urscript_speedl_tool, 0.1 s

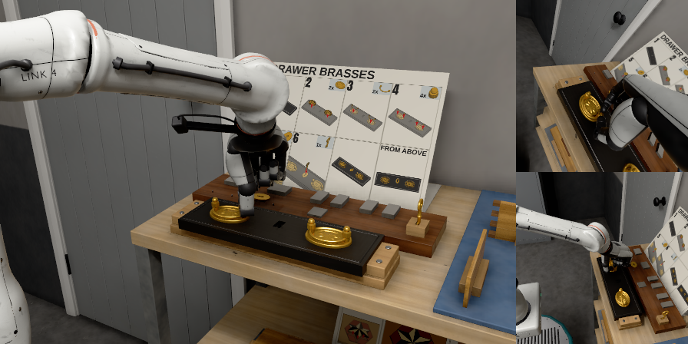R -35 412 852, 0 100 0, -3 0 100, 0, tips 24 51 154, 26 81 156, 9 63 93, -14 59 84, -31 58 75. Base. Camera 471, -1 37 93, 100 3 0

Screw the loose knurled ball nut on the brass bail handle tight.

speedl(in_tool([0.000, 0.000, 0.000, 0.00, 0.00, 0.00]), a=5)
rq_move(246)
set_thumb([-0.041, 0.012, -0.003])
set_index([0.052, 0.000, -0.003])
set_middle([0.000, -0.001, 0.013])
set_ring([0.000, 0.000, 0.000])
set_little([0.006, -0.004, 0.015])
set_base([0.000, 0.000, 0.00])
